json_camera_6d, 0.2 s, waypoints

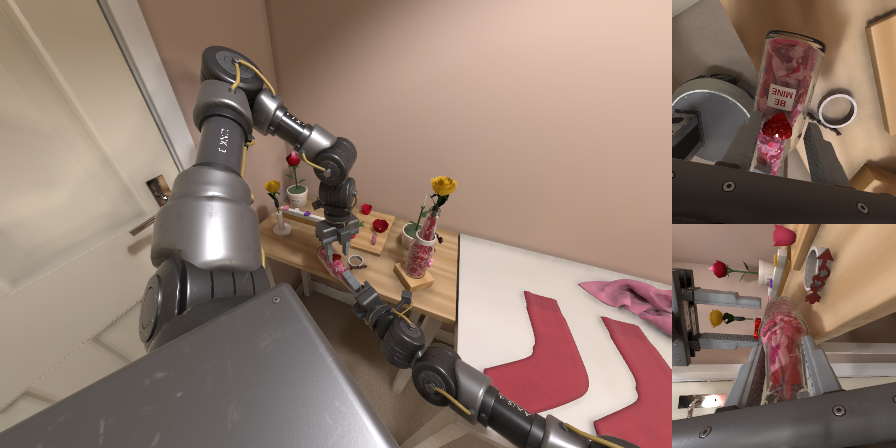R 39 156 625, -48 -42 77, 35 71 61, 37. L 4 88 658, 0 80 59, 88 -29 39, 43. Base. Head 54 39. Camera 567, 0 -78 -63
{"right": {"position": [0.039, 0.156, 0.625], "rotation": [0.805, -0.563, 0.187, 0.354, 0.709, 0.610], "gripper": 0.037}, "left": {"position": [0.004, 0.088, 0.658], "rotation": [-0.481, -0.519, 0.707, 0.877, -0.287, 0.385], "gripper": 0.043}, "base": [0.000, 0.000, 0.000], "head": [0.942, 0.683]}

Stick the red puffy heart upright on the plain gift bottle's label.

{"right": {"position": [0.039, 0.156, 0.626], "rotation": [0.808, -0.558, 0.192, 0.347, 0.712, 0.610], "gripper": 0.027}, "left": {"position": [0.004, 0.088, 0.657], "rotation": [-0.481, -0.515, 0.710, 0.877, -0.287, 0.386], "gripper": 0.040}, "base": [0.000, 0.000, -0.001], "head": [0.942, 0.683]}
